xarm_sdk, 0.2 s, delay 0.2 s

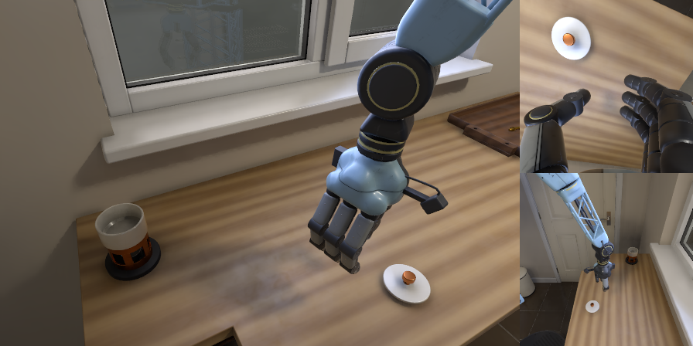R 542 -253 107, 2 4 -100, 60 80 4, 52, tips 0 -39 176, 30 37 178, 0 37 178, -30 37 178. Base. Camera 625 139 522, 16 -78 -60, -98 -20 1
arm.set_servo_cartesian([542.5, -253.0, 107.4, 177.6, -0.2, 142.8])
arm.set_gripper_position(290)
arm.move_thumb(0.0, -38.6, 175.6)
arm.move_index(30.3, 36.5, 177.7)
arm.move_middle(0.0, 36.6, 178.2)
arm.move_ring(-30.3, 36.6, 177.9)
base.move(0.0, 0.0, 0.0)

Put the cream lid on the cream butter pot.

arm.set_servo_cartesian([448.0, -261.2, 83.0, 177.3, -0.5, 142.9])
arm.set_gripper_position(293)
arm.move_thumb(0.0, -39.1, 175.7)
arm.move_index(30.3, 36.8, 177.7)
arm.move_middle(0.0, 36.4, 178.2)
arm.move_ring(-30.3, 36.8, 177.9)
